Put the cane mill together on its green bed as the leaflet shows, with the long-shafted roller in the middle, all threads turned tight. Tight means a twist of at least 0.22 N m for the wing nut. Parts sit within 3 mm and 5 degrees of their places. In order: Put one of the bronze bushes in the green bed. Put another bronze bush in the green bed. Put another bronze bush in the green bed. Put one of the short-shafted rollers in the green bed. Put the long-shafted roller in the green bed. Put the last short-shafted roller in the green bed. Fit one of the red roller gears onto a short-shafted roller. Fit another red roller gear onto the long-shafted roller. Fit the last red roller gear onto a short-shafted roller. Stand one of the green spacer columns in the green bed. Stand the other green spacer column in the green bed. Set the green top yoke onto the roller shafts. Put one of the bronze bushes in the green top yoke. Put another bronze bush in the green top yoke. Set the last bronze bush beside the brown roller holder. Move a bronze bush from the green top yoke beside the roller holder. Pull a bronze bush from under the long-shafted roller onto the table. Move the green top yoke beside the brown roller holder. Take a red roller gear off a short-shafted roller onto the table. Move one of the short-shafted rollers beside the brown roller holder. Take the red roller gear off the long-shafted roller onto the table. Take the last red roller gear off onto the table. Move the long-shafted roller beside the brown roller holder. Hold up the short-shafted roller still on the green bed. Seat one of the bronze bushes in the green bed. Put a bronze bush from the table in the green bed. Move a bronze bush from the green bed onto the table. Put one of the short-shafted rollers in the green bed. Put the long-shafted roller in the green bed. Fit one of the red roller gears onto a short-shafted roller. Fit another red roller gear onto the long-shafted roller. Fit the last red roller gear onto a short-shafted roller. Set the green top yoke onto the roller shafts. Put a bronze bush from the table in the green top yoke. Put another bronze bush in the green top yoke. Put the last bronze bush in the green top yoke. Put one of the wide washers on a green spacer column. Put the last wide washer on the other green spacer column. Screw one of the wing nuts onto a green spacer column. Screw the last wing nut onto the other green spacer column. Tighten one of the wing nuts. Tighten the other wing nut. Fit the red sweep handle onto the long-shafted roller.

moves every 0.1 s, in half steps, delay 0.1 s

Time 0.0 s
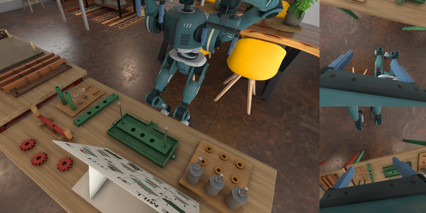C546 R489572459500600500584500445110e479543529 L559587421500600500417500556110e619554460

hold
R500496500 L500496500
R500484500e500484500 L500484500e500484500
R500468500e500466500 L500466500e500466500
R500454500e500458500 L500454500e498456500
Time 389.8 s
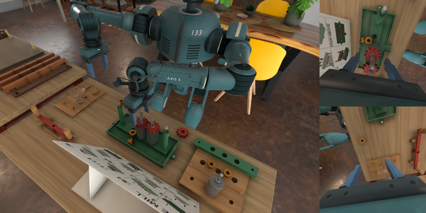C546 R433618417499600499448498415070e401576484 L483631362501600499559501581070e558577357

hold
hold
L502506500500504500500
L504516498500506498500
L504526498e504508498
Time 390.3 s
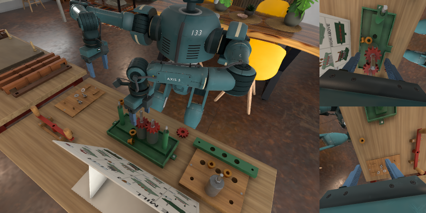C546 R433618417499600499448498415070e401576484 L483632362501600499559501580070e558577357

L502530500e504510498
L502528500500502500500e498508500
L500522500
L500512500
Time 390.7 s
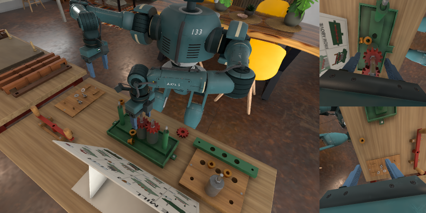C546 R433618417499600499448498415070e401576484 L484638361501600499561500579070e558579356

L500506500
hold
hold
L500500500500500500460
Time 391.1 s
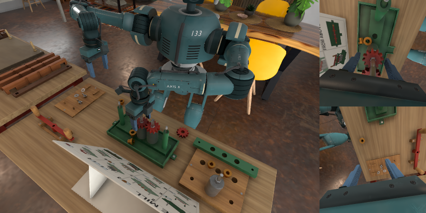C546 R433618417499600499448498415070e401576484 L484640361501600499561500579070e558580356

L500500500500500500460
L500500500500500500460
L500500500500500500460
L500500500500500500490
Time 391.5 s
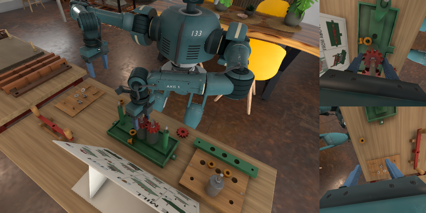C546 R433618417499600499448498415070e401576484 L484640361501600499561500579056e558580356

L500500500500500500490
L500500500500500500490
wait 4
L500498500
L500494500
L500490500
L500488500
L500488500
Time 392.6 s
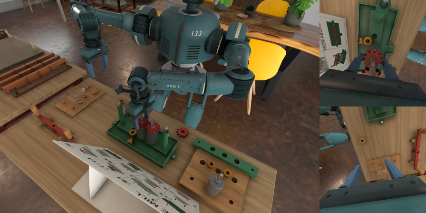C546 R433618417499600499448498415070e401576484 L484639361501600499561500579056e558580356

L500488500
L498488500
L498490500
L500494500
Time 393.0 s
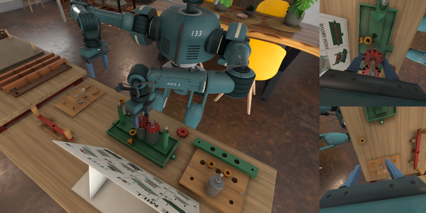C546 R433618417499600499448498415070e401576484 L484636361501600499561500579056e558579356

hold
hold
hold
L500486500
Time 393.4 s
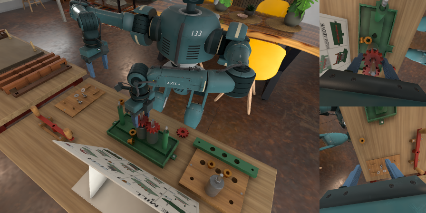C546 R433618417499600499448498415070e401576484 L484636361501600499561500579056e558579356

L500474500
L500462500
L500452500
L500448500
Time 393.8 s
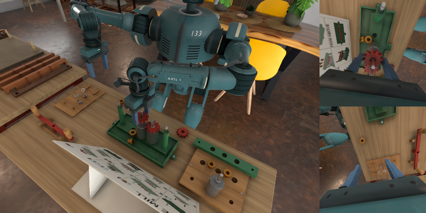C546 R433618417499600499448498415070e401576484 L484630361501600499561500579056e559577357

L500452502
L500454502
L502458502e500472504
L512466508
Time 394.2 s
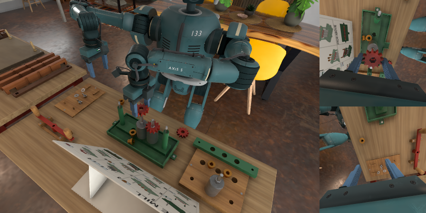C546 R433618417499600499448498415070e401576484 L484619362501600499561500579056e558572358

L522480513
L535490521
L543500526
L549510532
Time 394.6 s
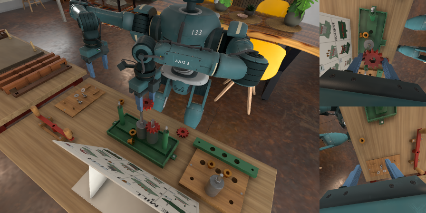C546 R433618417499600499448498415070e401575484 L490616365501600499561500579056e562568357

L553520536
L553528536
L551532532
L545536528
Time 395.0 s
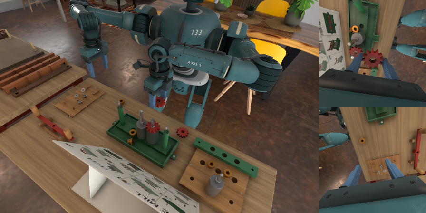C546 R433618417499600499448498415070e401575484 L501621372501600499561500579056e572570354

L539540525500500502500e534514495
L533544521e530516495
L529546519e524522495
L525550517e514522497
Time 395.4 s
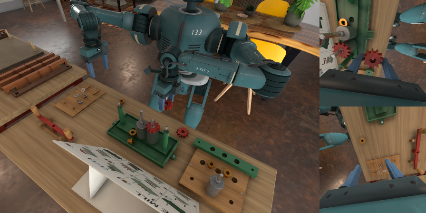C546 R433618417499600499448498415070e401575484 L509630378500600499561501579056e580574353

L520554513
L516558511
L514564509
L510568508
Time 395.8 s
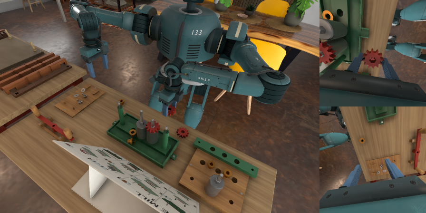C546 R433618417499600499448498415070e401575484 L513642381500600499561501579056e583580352

L508572506
L506576504
L504572502
L502556502
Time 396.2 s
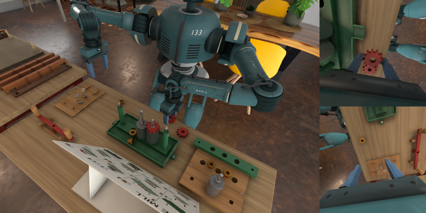C546 R433618417499600499448498415070e401575484 L515658382500600499562501579056e583589352

L502538500e496516502
L500522500e498504500
L500512500
hold
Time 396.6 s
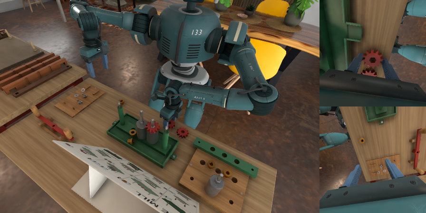C546 R433618417499600499448498415070e401575484 L515666382500600499562501579056e582594352

L500500500
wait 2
L500500500
L500502500500498500500
L500506500
L500508500
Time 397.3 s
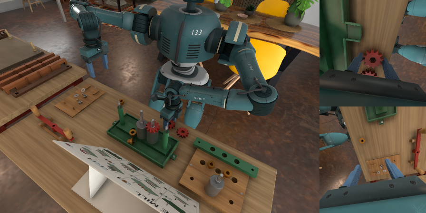C546 R433618417499600499448498415070e401575484 L515667382500600499561501579056e582594352

L500508500
L500506500
L500506500
L500500500
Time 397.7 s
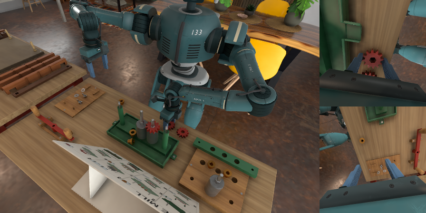C546 R433618417499600499448498415070e401575484 L515669382500600499561501579056e582595353

hold
hold
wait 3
L500500500500500500511
hold
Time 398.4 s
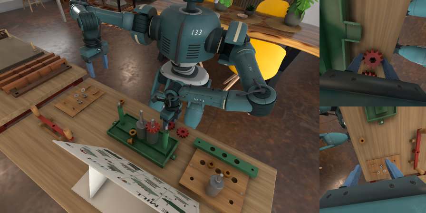C546 R433618417499600499448498415070e401575484 L515669382500600499561501579056e582595353

hold
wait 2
L500492500
L500480500
L500464500
